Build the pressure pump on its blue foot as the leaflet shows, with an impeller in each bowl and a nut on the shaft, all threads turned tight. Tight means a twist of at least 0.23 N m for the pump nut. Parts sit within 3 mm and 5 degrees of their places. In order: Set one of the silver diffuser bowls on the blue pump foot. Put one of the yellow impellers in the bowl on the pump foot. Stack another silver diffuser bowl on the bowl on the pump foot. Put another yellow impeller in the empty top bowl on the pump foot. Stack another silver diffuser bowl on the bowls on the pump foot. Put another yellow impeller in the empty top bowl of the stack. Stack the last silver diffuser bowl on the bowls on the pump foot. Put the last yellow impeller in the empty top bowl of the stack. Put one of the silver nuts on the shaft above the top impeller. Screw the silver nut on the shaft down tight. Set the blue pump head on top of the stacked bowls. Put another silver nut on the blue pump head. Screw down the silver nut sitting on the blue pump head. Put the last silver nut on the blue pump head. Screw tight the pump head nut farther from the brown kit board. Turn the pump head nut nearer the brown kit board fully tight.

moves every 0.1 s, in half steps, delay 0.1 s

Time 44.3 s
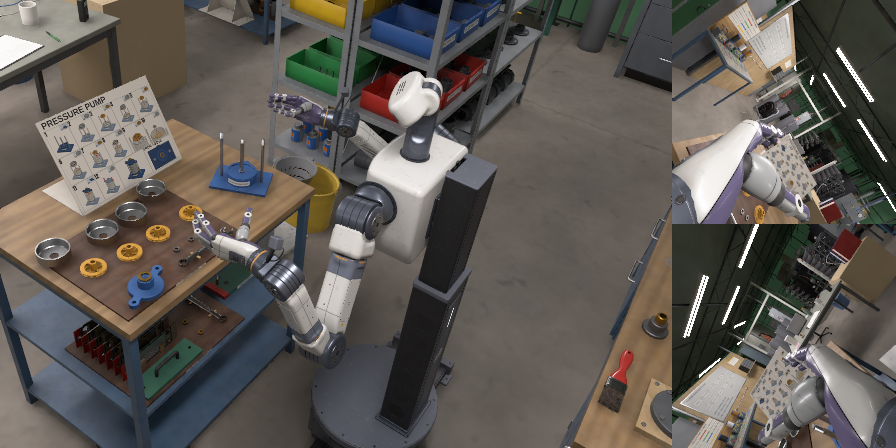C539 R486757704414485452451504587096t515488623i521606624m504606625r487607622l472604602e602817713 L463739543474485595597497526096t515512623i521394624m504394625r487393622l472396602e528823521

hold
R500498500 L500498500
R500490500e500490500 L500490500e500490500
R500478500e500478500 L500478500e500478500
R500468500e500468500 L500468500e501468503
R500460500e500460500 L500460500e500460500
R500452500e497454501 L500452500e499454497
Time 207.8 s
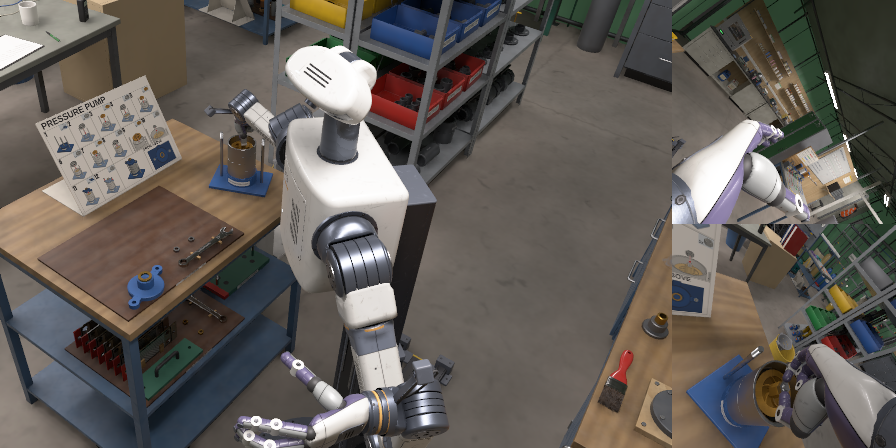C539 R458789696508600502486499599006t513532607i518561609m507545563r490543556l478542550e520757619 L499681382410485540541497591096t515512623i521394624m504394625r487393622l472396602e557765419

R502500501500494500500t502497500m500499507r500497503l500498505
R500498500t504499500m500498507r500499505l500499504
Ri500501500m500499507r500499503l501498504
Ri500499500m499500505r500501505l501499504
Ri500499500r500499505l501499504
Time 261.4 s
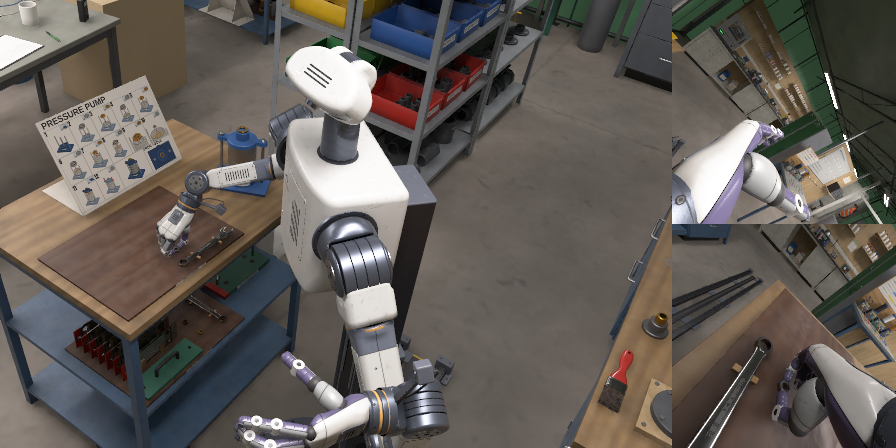C539 R419828603493600505443500418006t517531607i518561607m506543574r490540566l478539559e510753626 L499681382410484540541497591096t515512623i521394624m504394625r487393622l472396602e557765419

Rt501504498i501495499m500500497r500500497l501500497
Rm500500497r500500497
Rm500500497r500500497l500500498
Rm500500497r500500497l500500498
Rm500500497r500500497l500500498
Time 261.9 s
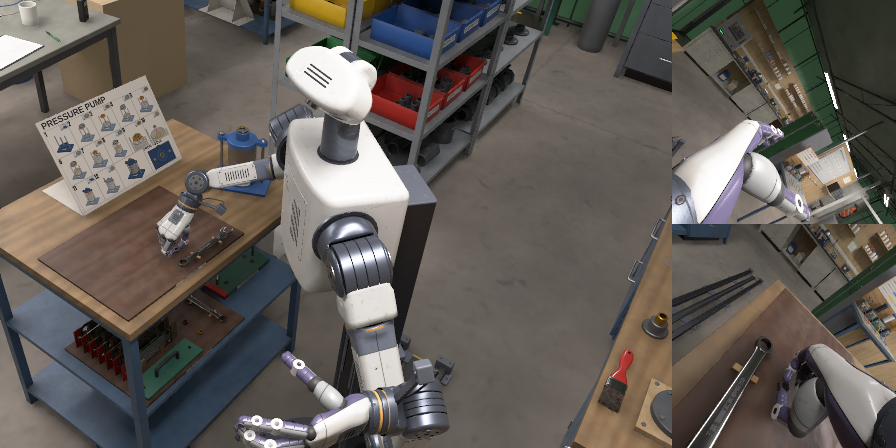C539 R419828604493600505443500418005t518532606i518560608m506543569r490540561l479540556e510753626 L499681382410484540541497591096t515512623i521394624m504394625r487393622l472396602e557765419

hold
R502498501m500500497r500501497l500501498
R502490501
R499472502
R497450501i501495497m500501498r499501499l500501498
R501430503502502501500
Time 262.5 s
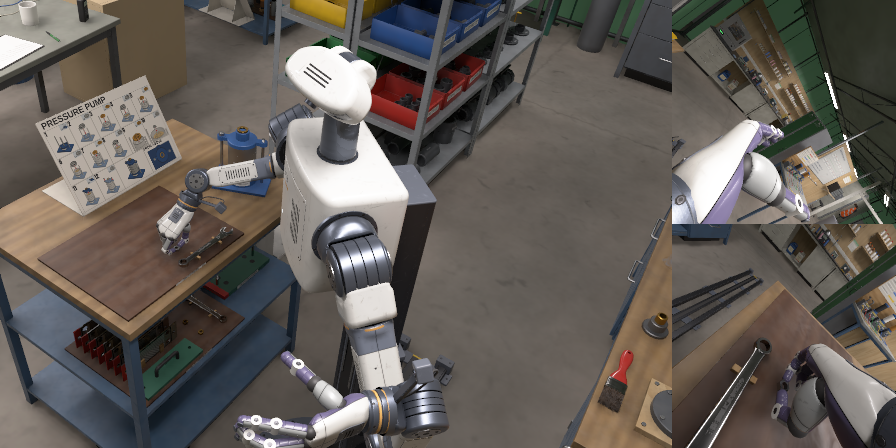C539 R420826604493600505443500418005t518532606i518560608m506543565r490541557l479541553e511751627 L499681382410485540541497591096t515512623i521394624m504394625r487393622l472396602e557765419

R508416509502508501500
R518414527501520503500m500501499r500502499
R530422548503536505500
R539432566506550506500e590482483
R545438574508556507500e592492470
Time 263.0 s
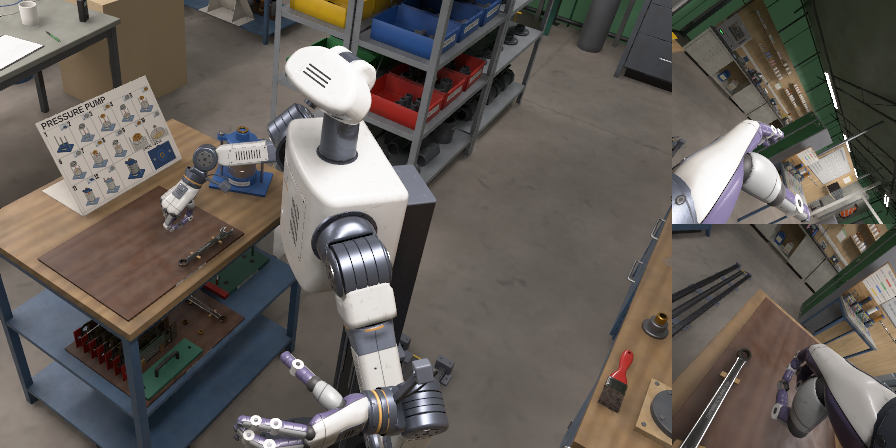C539 R423806609492599508432500426005t518532606i519560608m506545563r490543556l478541551e521743632 L498681382410485540541497591096t515512623i521394624m504394625r487393622l472396602e557765419

R548438577509558505500
R546438576507556504500e573510451
R544438578508556503500e556526440
R546440578508554503500e542522449
R546440578506552500500e534506467
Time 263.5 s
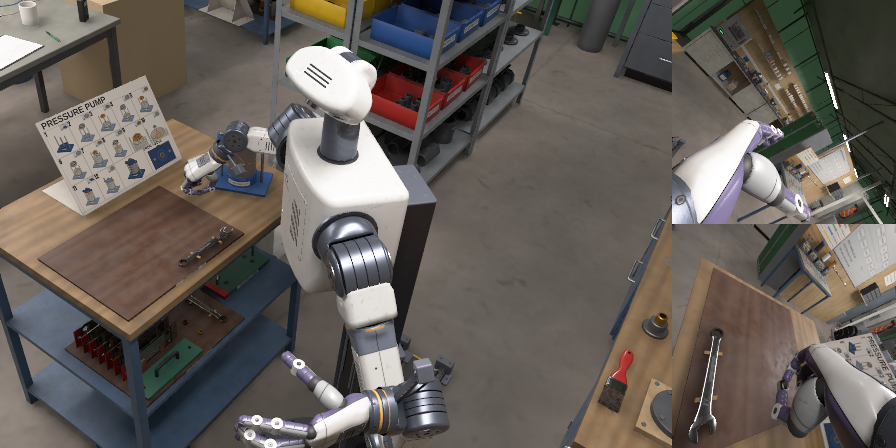C539 R435789629494598518405500468005t518532606i519560608m506545563r490543556l478541551e541744621 L499681382410485540541497591096t515512623i521394624m504394625r487393622l472396602e557765419

R547440581504550499500e518514470
R546448583504548499500e504526470
R548458585503546499500e502518480
R550470590500542500500e505502491
R553484595498540499500
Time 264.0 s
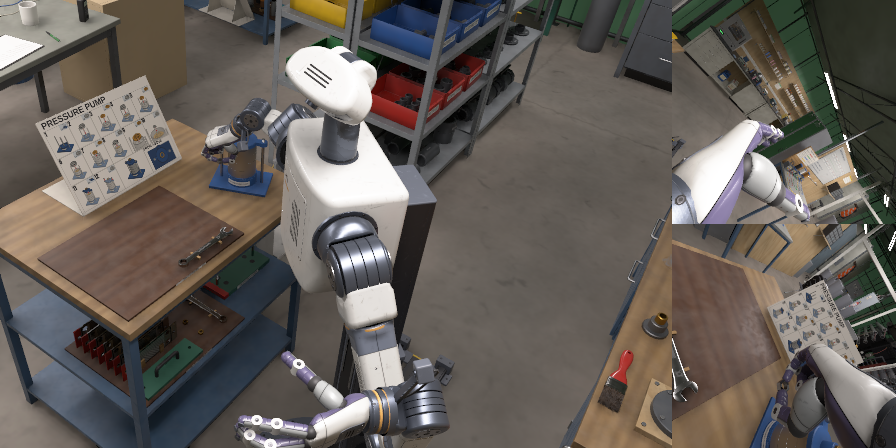C539 R448775650502597522401500511005t518532606i519560608m506545563r490543556l478541551e545748613 L499681382410485540541497591096t515512623i521394624m504394625r487393622l472396602e557765418

R555498596496536501500
R556502597493534502500
R556504597493530502500
R555504596492528504500
R553508594492524504500
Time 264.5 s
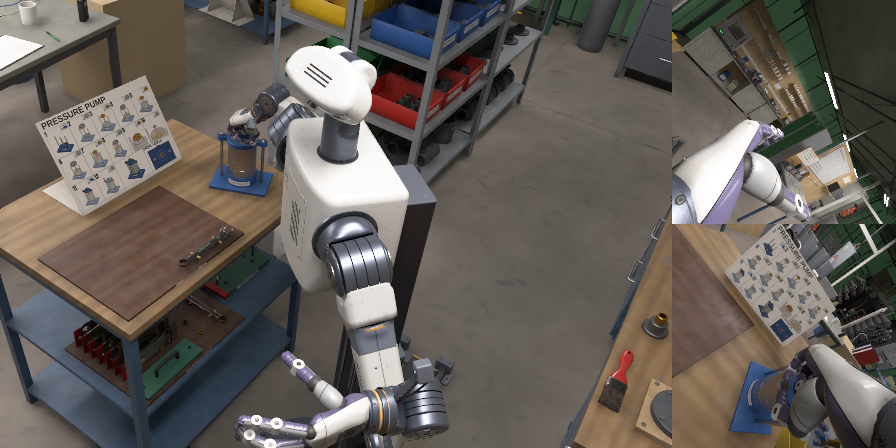C539 R462774674507599515409500542005t518532606i519560608m506545563r490543556l478541551e546746614 L499681382410485540541497591096t515512623i521394624m504394625r487393622l472396602e557765419

R549514586492520506500
R542524571494514504500
R529534547497504503500
R516532527497498501500
hold
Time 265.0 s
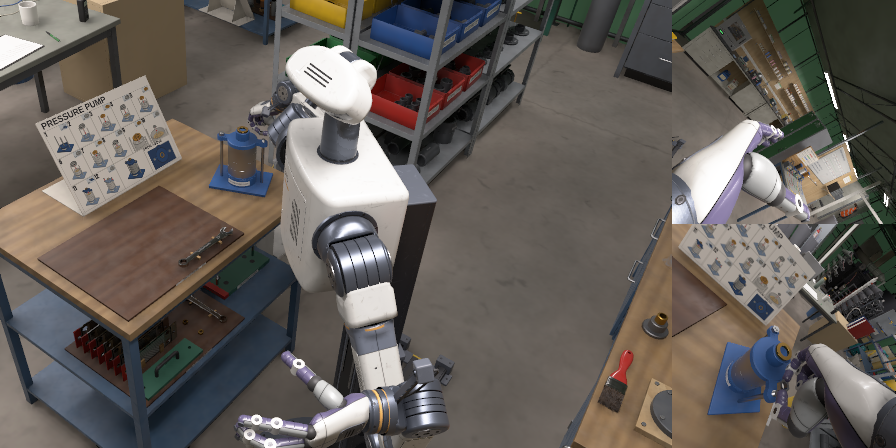C539 R474779693505600508416500555005t518532606i519560608m506545563r490543556l478541551e545745617 L499681382410485540541498591096t515512623i521394624m504394625r487393622l472396602e557765419

hold
hold
hold
R502510501
R501518503
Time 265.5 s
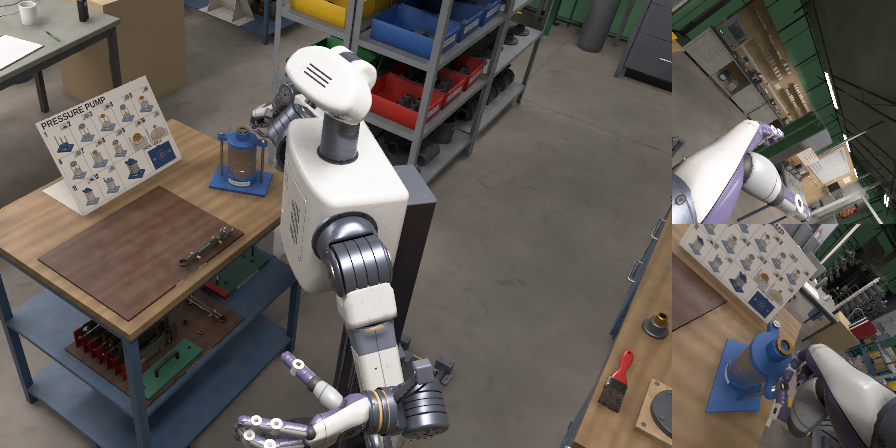C539 R475781694505600507416500554005t518532606i519560608m506545563r490543556l478541551e544745617 L499681382410485540541497591096t515512623i521394624m504394625r487393622l472396602e557765419

R501518503
R500512500
R500510500502500501500
R500508500502504501500
R500504500500520500500
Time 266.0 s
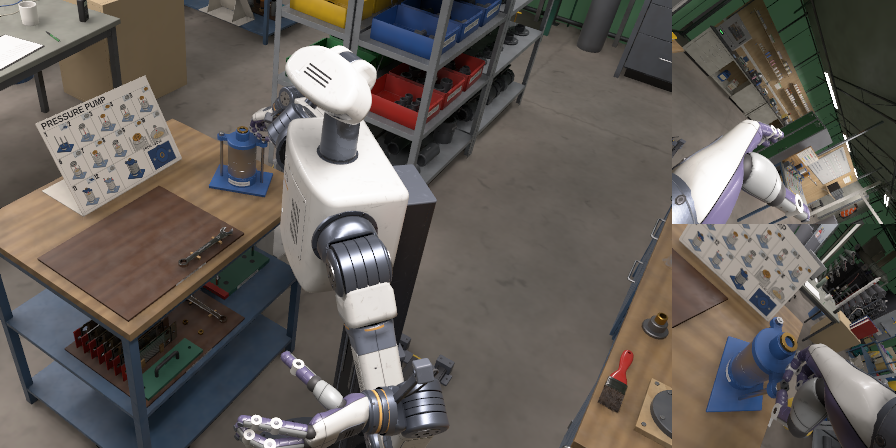C539 R475784695505600508416500554005t518532606i519560608m506545563r490543556l478541551e544746616 L499681382410485540541497591096t515512623i521394624m504394625r487393622l472396602e557765419

R501502498500540500500t499502499
R501502498500558500500
R501502498500570500500
R501502498500576500500
R501502498500578500500
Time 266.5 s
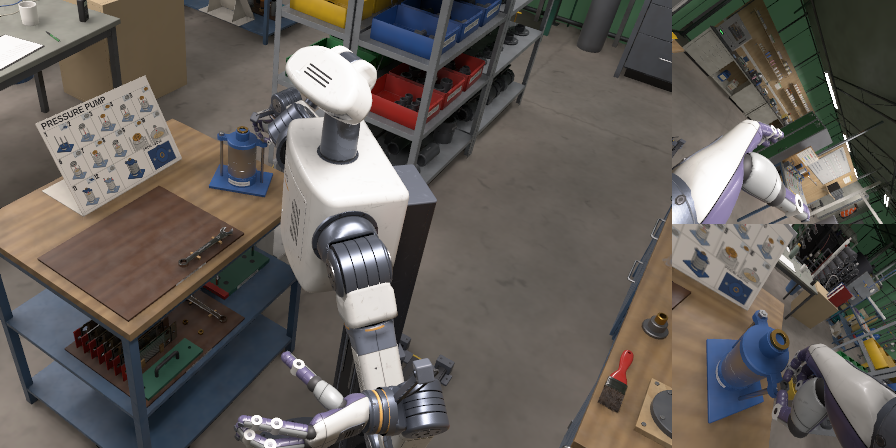C539 R475785695507600506442500581006t517532606i519560607m506545563r490543556l478541551e540752613 L499681382410485540541497591096t515512623i521394624m504394625r487393622l472396602e557765419

R501502496500580500500
R501502496500578500500
R501502498500578500500
R501502498498578499500
R499502497498578499500
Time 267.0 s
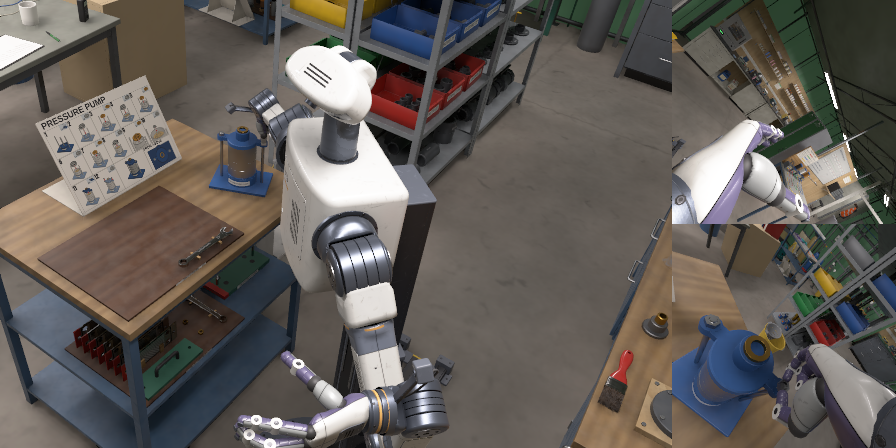C539 R475785694508600500507499600006t517532606i519560607m506545563r490543556l478541551e525761611 L499681382410485540541497591096t515512623i521394624m504394625r487393622l472396602e557765419

R499502497498578499500
R499502497498576499500
R499502497498576499500
R499502497499566497500
R499500497499554497500
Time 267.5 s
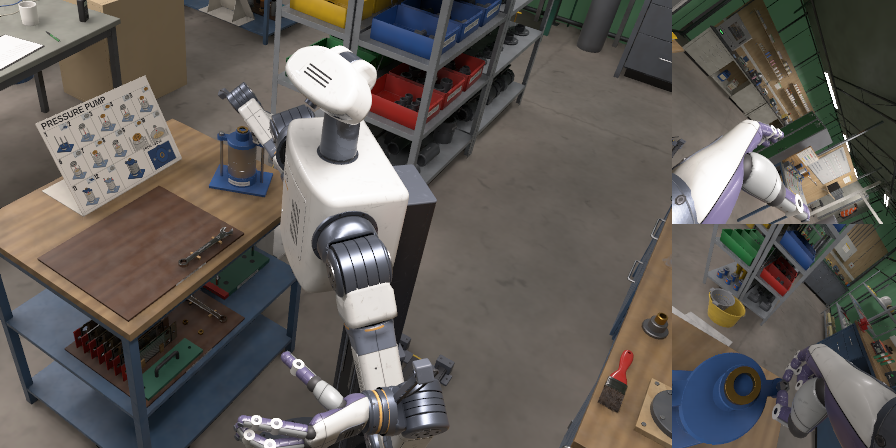C539 R475785693506600495568500573006t517532606i519560607m506545563r490543556l478541551e505763615 L499681382410485540541497591096t515512623i521394624m504394625r487393622l472396602e557765419

R498496499500530500500
R500492500500512500500
hold
hold
hold
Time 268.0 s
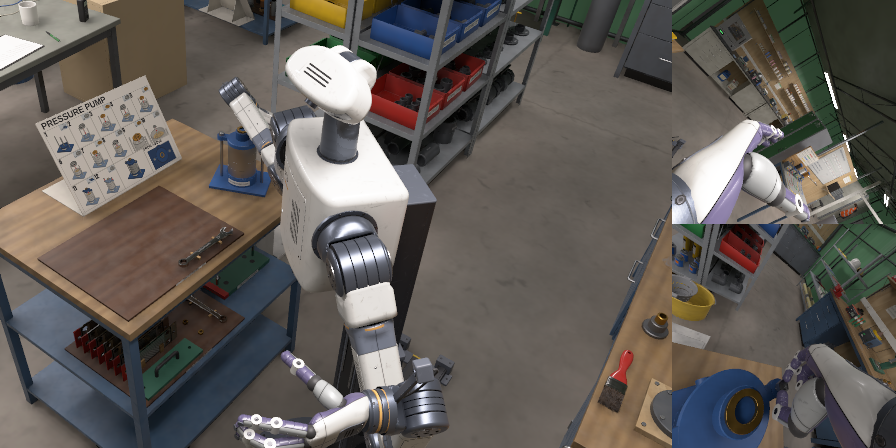C539 R475784693505600493585500553006t517532607i519560608m506545563r490543556l478541551e497761618 L499681382410485540541497591096t515512623i521394624m504394625r487393622l472396602e557765419

hold
R498498499
hold
Ri500496498
R500504500t500501500i500499500
R499508502t500499500i500501500
R499510502t500496500i500503500
R499510502500496500500t500494501i500505500e508500501
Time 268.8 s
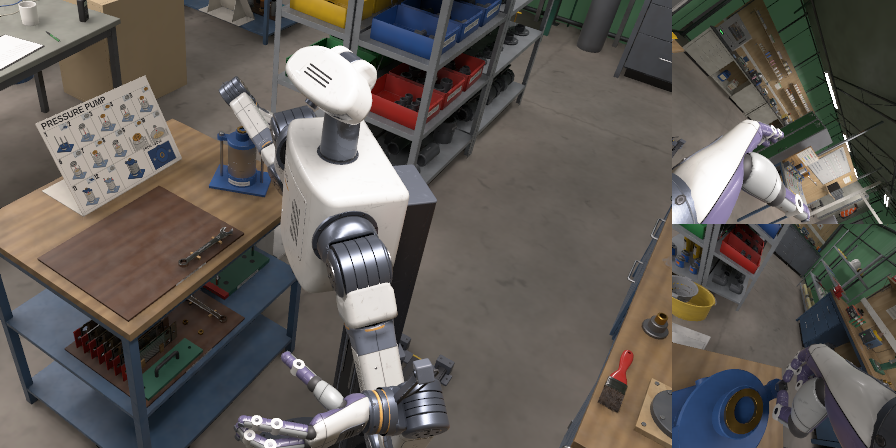C539 R475784693505600493584499553005t517533606i518560608m506545563r490543556l478541551e497761618 L499681382410484540541497591096t515512623i521394624m504394625r487393622l472396602e557765419

R499506502500480500500e525504496
R502502501500462500500t500498500i499503500m500499502r500499502l500499501
R503500499500444500500i499502500m500499506r500498504l500499503
R503498499500432500500r500499503
R502498501500426500500m500500506r500499506l501499506
